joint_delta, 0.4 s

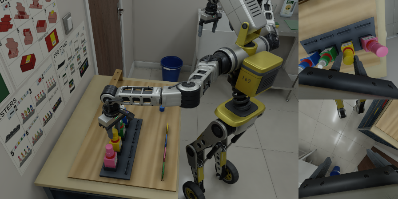R joints 132 32 -109 103 -55 87 -115, 389 -109 295, 0 0 -100, 0 100 0, 110. L joints 74 122 -84 75 100 -84 -29, 96 709 141, 0 0 -100, -31 95 0, 33. Torso joints 440. Base. Camera -541 986 899, 62 -45 -64, -57 -82 2

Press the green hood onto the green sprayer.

R500500500501500499500500 L497501508500500495500517 B500500500
